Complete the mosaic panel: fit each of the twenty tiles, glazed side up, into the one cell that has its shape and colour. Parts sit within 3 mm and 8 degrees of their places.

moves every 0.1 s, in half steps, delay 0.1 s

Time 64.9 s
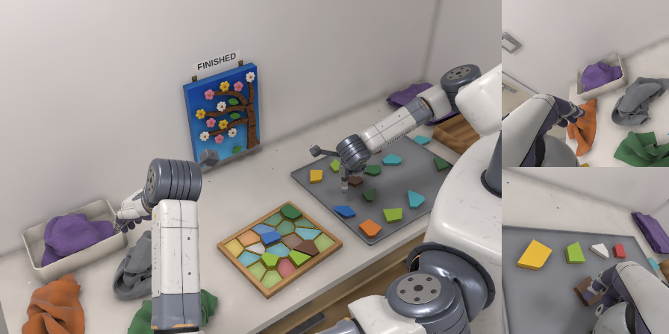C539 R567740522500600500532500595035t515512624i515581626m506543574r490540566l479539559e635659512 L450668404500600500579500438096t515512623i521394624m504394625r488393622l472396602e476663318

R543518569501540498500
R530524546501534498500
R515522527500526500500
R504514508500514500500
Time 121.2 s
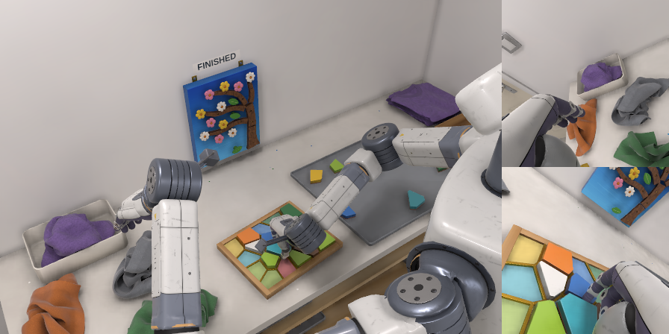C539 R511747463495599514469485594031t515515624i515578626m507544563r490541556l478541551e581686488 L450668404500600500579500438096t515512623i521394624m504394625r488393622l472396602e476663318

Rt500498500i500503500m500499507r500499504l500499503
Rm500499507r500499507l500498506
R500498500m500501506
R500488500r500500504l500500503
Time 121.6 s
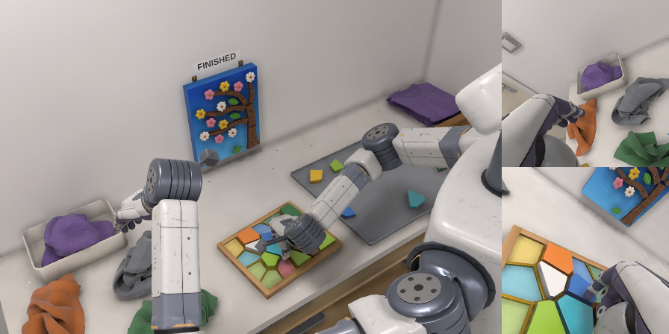C539 R511747463495599514469485594035t514512624i515582626m507543570r490540562l478540556e581686488 L450668404500600500579500438096t515512623i521394624m504394625r488393622l472396602e476663318

R502476504r500500502l501500502
R510466526498504499500m500500501r500500502
R522466550497506498500t500497500i500503500e529472538
R534474580494508498500l500500501e552468551
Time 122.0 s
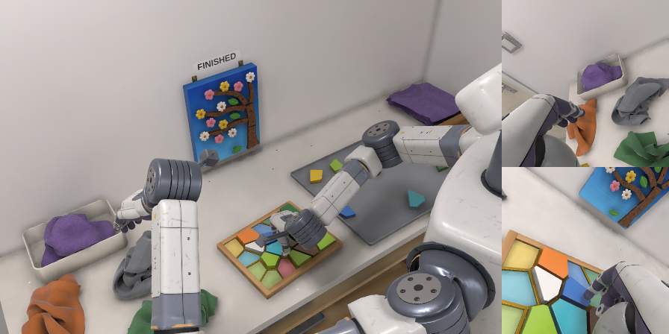C539 R513742466496599513470486594036t514512624i515582626m507544573r490540565l479539559e583682492 L450668404500600500579500438096t515512623i521394624m504394625r488393622l472396602e476663318

R542486596496508499500e568472553
R545496604496508499500e576474549
R545498604496508499500e575474544
R544500606496510499500e574474538
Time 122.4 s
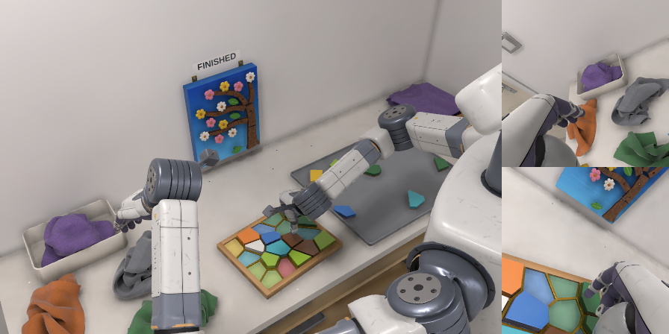C539 R521740485497599510475489596040t514509624i515585626m507544574r490540566l478539559e598677502 L450667404500600500579500438096t515512623i521394624m504394625r488393622l472396602e476663318

R544500606496510499500e574476532
R544500606496508499500e570474527
R545500604496508499500
R544498606496508499500
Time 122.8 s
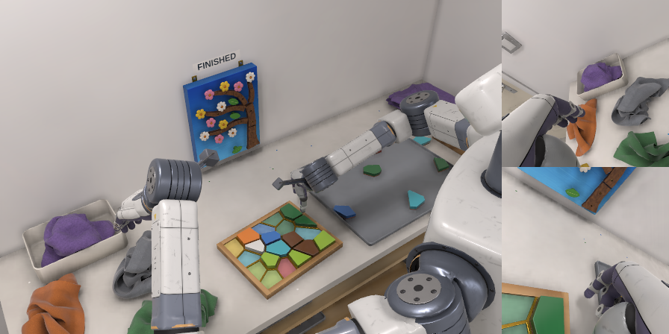C539 R530740506498600507481493598040t514509624i515585626m507544574r490540566l478539559e613672508 L450668404500600500579500438096t515512623i521394624m504394625r488393622l472396602e476663318

R544500603496508499500
R544502603496508499500e550478511
R545506604496508499500e542482508
R540510595497508500500e535486504
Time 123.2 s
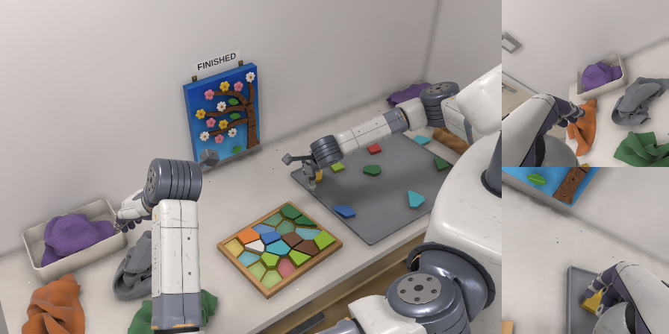C539 R539740527500600504487496599040t514509624i515585626m507544574r490540566l478539559e623668510 L450668404500600500579500438096t515512623i521394624m504394625r488393622l472396602e476663318

R535518578497510500500e522494502
R523524551496510499500
R511522529496508499500
R503514510
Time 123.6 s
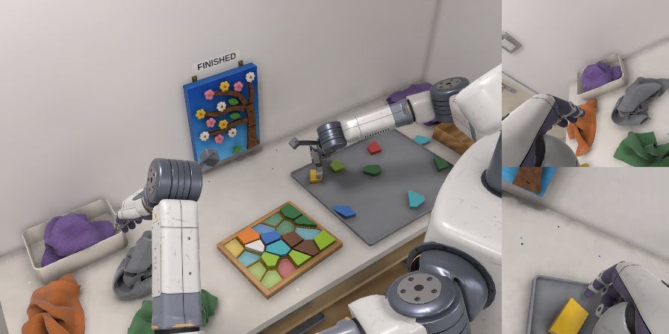C539 R545744541500600500493500600040t514509624i515585626m507544574r490540566l478539559e626667510 L450667404500600500579500438096t515512623i521394624m504394625r488393622l472396602e476663318

hold
hold
hold
R500518500
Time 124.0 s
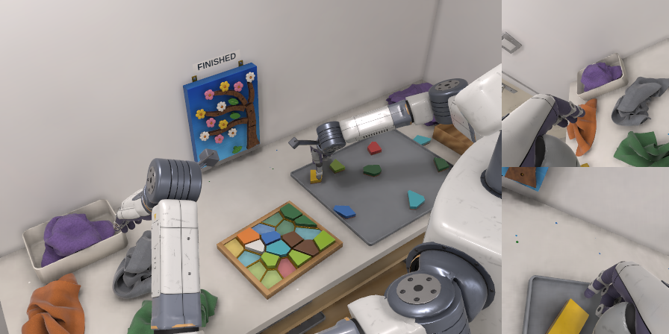C539 R546745542500600500494500600040t514509624i515585626m507544574r490540566l478539559e625668510 L450667404500600500579500438096t515512623i521394624m504394625r488393622l472396602e476663318

R500534500
R500536500
R500526500
R500512500
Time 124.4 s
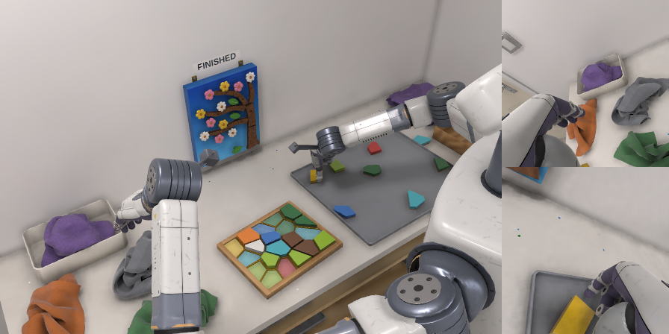C539 R546750542500600500494500600040t514509624i515585626m507544574r490540566l478539559e624670510 L450668404500600500579500438096t515512623i521394624m504394625r488393622l472396602e476663318

hold
R500500500
Rt501505500i501497500
hold
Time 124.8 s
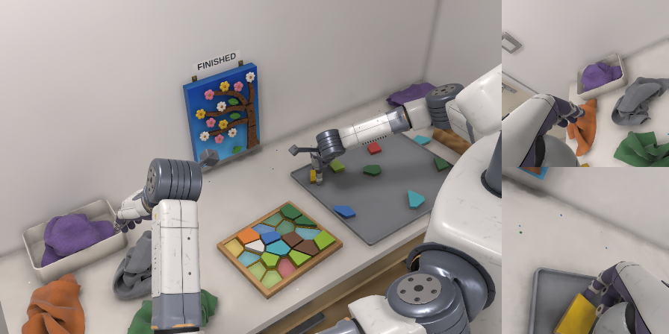C539 R546751542500600500494500600039t515510624i515584626m507544574r490540566l478539559e624671509 L450668404500600500579500438096t515512623i521394624m504394625r488393622l472396602e476663318

Ri500496500
Rt500504500i500496500
Ri500495500
Rt500503500i500495500
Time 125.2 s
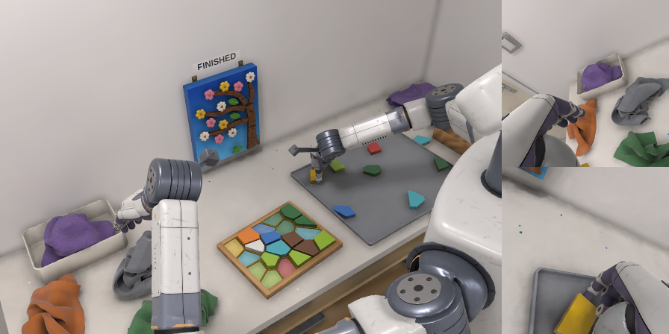C539 R546751542500600500494500600032t515515625i515580626m507544574r490540566l478539559e624671509 L450668404500600500579500438096t515512623i521394624m504394625r488393622l472396602e476663318

Rt500501500i500497500
Rt501506499i501493499m500500499r500500498l500500499
Rt501511498i501489498m500500497r500500497l501500497
Rt501512498
R500498500t501513498i501488498m500500497r500500497l501501497
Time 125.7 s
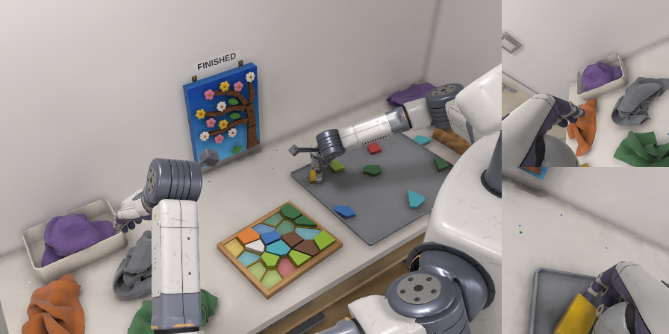C539 R546751542500600500494500600030t515515624i515578625m507544571r490540563l479539557e624671509 L450668404500600500579500438096t515512623i521394624m504394625r488393622l472396602e476663318

R500488500m500500497r500500497l501500498
R497474498502498501500m500500497l500500498
R487454485502492501500t500512499m500500497r500500497l500500498
R472444468500484500500
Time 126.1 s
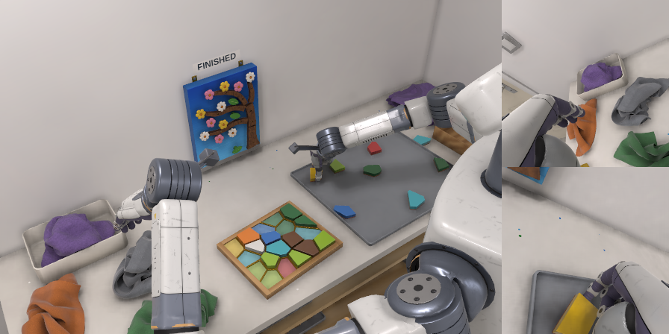C539 R545747541500600501492499600030t515516624i515578625m507544568r490540560l479540555e625669510 L450668404500600500579500438096t515512623i521394624m504394625r488393622l472396602e476663318

R450452443500480500500m500500497r500501497l500501498e479484504
R432470424500478500500e459492501
R423486414498478499500t501513498m500500497l500501498
R421496413498478499500m500501498r500501499
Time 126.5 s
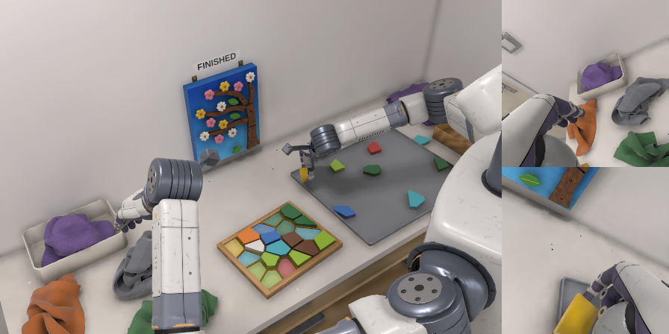C539 R533740527500600500477500597030t515516624i515578625m507544565r490541557l478541552e618668510 L450668404500600500579500438096t515512623i521394624m504394625r488393622l472396602e476663318

R423500414500478500500
R424502412500478500500e434514484
R424500412500478500500t501512498m500501499r499501499l500501499e431510481
R424498412500478500500e429508477
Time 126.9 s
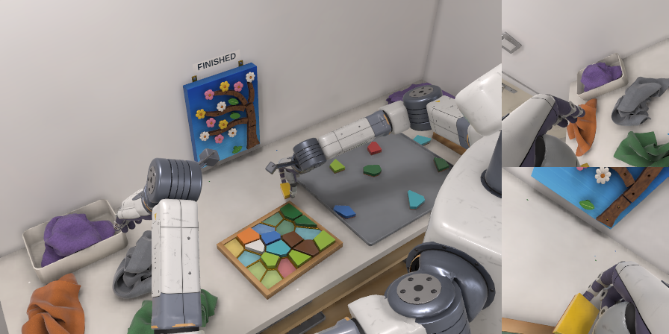C539 R517740509500600500463500593030t515516624i515578625m507545563r490542557l478541551e605671507 L450667404500600500579500438096t515512623i521394624m504394625r488393622l472396602e476663318

R424500412500478500500e430510473
R424500412499478502500e428510469
R422500411499478502500e426510465
R423500414500480500500e425508459
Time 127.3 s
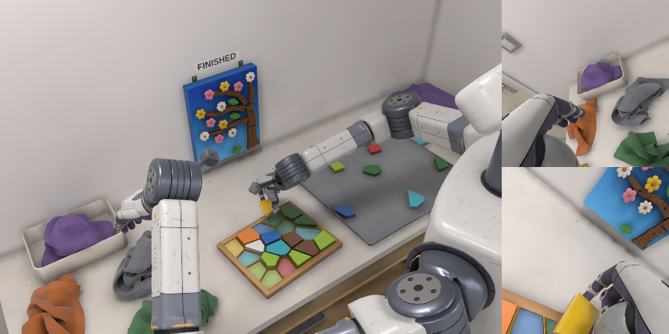C539 R501740491500600500449500586031t515516624i515578625m507545562r490542556l478542551e590673501 L450668404500600500579500438096t515512623i521394624m504394625r488393622l472396602e476663318

R423500414500480500500e426506455
R424502412499478502500
R430506420499478502500
R442512432500478500500
